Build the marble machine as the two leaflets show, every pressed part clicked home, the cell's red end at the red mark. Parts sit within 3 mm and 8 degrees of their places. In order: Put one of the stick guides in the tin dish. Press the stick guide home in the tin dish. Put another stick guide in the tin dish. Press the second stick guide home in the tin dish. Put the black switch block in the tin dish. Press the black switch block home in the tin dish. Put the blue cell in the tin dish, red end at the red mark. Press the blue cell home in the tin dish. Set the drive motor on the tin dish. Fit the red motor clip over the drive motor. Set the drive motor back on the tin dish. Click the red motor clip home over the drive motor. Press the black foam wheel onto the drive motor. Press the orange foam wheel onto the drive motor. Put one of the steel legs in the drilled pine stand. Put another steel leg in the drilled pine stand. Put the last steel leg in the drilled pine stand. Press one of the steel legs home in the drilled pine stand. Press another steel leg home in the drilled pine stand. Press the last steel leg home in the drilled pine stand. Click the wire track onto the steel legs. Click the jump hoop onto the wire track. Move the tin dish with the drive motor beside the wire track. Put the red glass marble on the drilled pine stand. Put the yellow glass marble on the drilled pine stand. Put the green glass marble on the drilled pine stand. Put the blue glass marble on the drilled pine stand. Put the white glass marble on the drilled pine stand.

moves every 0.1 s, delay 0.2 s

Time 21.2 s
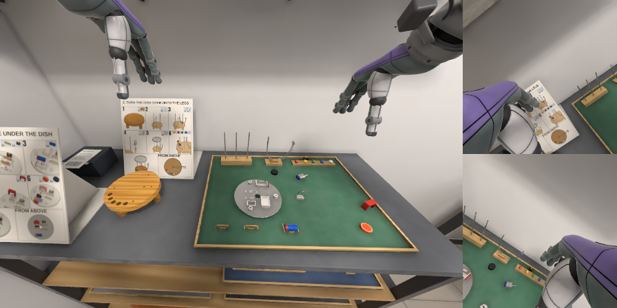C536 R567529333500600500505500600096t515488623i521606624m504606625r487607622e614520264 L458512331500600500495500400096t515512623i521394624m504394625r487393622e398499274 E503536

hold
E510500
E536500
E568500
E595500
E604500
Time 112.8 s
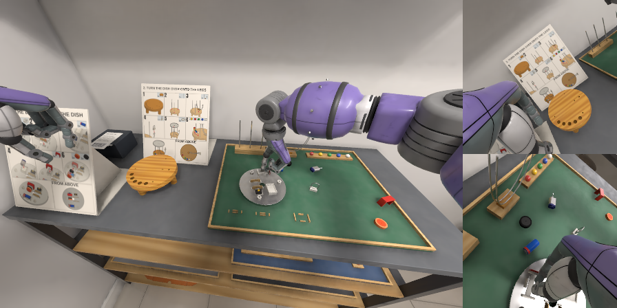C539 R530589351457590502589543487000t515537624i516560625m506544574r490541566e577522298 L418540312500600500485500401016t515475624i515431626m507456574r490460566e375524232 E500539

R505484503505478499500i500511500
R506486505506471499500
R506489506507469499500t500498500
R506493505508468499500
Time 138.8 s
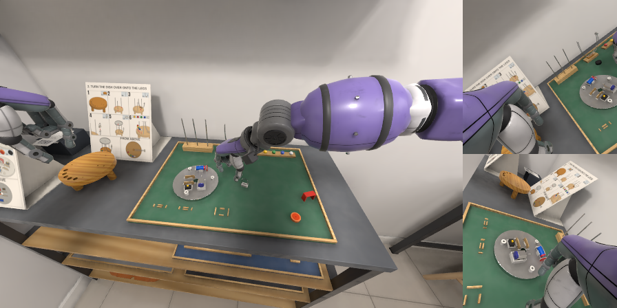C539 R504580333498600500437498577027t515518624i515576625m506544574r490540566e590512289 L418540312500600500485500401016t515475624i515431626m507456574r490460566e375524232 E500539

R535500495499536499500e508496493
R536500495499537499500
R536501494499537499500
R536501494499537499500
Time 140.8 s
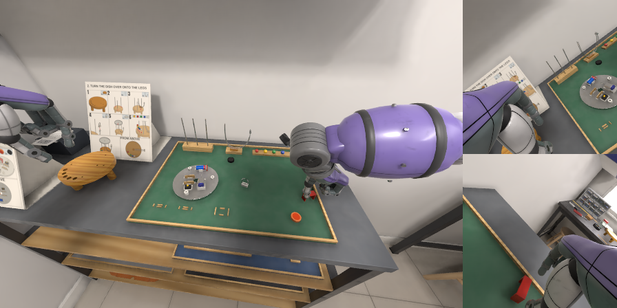C539 R562588322500600500598500522027t515518624i515576625m506544574r490540566e600518283 L418540311500600500485500401016t515475624i515431626m507456574r490460566e375524232 E500539

R499505503
R498509505
R497512507
R497510506
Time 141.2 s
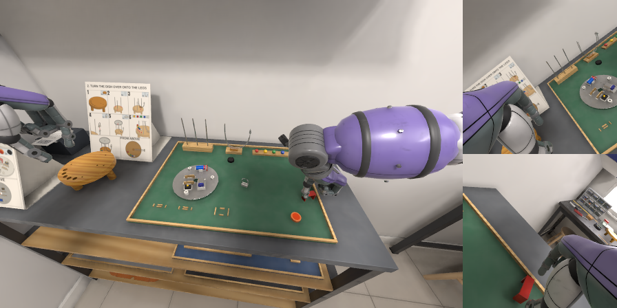C539 R562591324500600500598500522027t515518624i515576625m506544574r490540566e599520284 L418540311500600500485500401016t515475624i515431626m507456574r490460566e375524232 E500539

R498507504
hold
hold
Rt500504500i500497500
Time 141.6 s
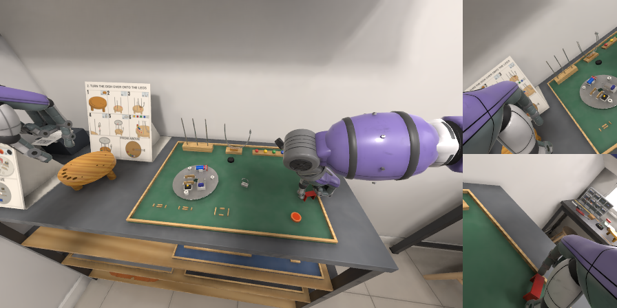C539 R561594325500600500597500522027t515518624i515576625m506544574r490540566e598521286 L418540311500600500485500401016t515475624i515431626m507456574r490460566e375524232 E500539

R500500500t500506500i500495500
hold
Rt500505500i500495500
Rt500504500i500495500
Rt500499500i500499500
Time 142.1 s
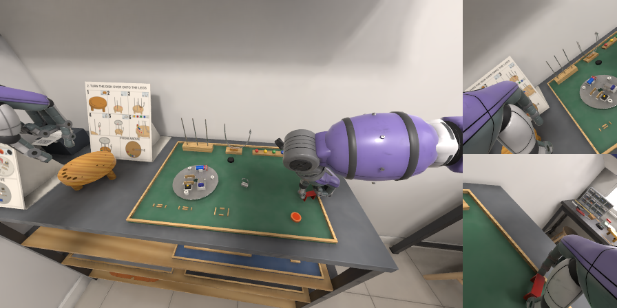C539 R561594325500600500597500522018t515524625i515571626m507544574r490540566e598521286 L418540311500600500485500401016t515475624i515431626m507456574r490460566e375524232 E500539

Rt501508498i501492498m500500499r500500499
Rt501516495i502484495m500500497r500500497
R500499500t502523493i503478493
R500494500m500500497r500500497
R500490500m500500497r500500497
R500492500m500500497
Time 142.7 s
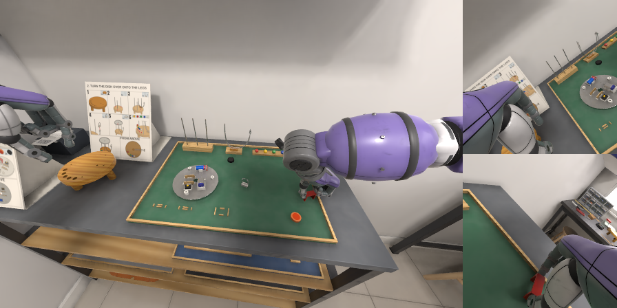C539 R561593325500600500597500522016t515526624i516569625m507544571r490540563e598521285 L418540311500600500485500401016t515475624i515431626m507456574r490460566e375524232 E500539

Rm500500497r500500497
hold
Rm500500497r500501497
R499498500500498500500
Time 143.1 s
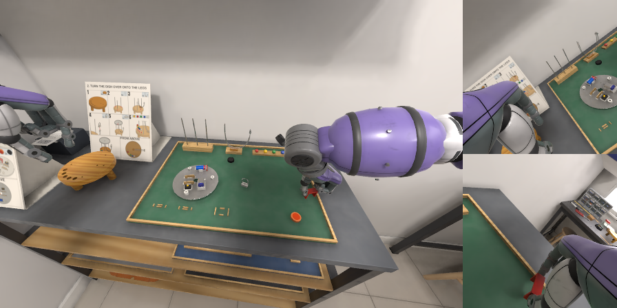C539 R561591325500600500597500522016t515526624i516569625m507544567r490540559e598520285 L418540311500600500485500401016t515475624i515431626m507456574r490460566e375524232 E500539

R492484501500492500500m500500497e499489500
R485470502500485500500m500501498r500501499e498480498
R477472503500478500500e497481499
R472482504500472500500e497487500
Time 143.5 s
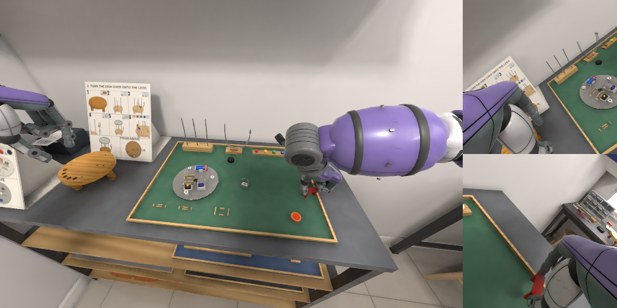C539 R558585326500600500594500534016t515526624i516569625m507544564r490541557e598516285 L418540312500600500485500401016t515475624i515431626m507456574r490460566e375524232 E500539

R468491504500467500500m500501499r499501499e497493501
R465497505500465500500e497496502
R465499505500465500500e497497502
R465500504500464501500e497498501
